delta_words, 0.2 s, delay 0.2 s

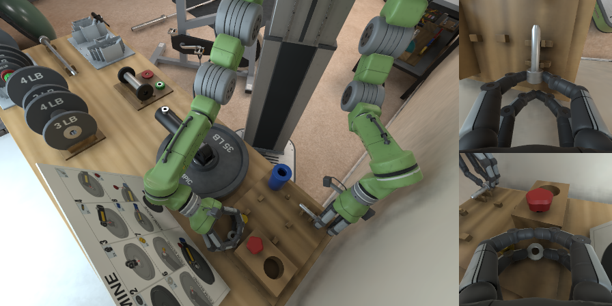R 67 633 127, 78 50 -37, -43 0 -90, 0, tips 18 -8 131, 18 5 131, -18 19 130, -18 -20 130. L 322 627 164, -23 95 -23, 67 33 67, 19, tips 18 16 146, 18 -19 146, -18 -3 146, -18 6 146. Base. Camera 653, 6 84 53, 100 -7 0

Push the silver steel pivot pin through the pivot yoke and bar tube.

R left 1 up 5t500501499i500496498m500496499r500503499 L up 4 close 15t500473485i500538478m500538471r500463473 B500500500
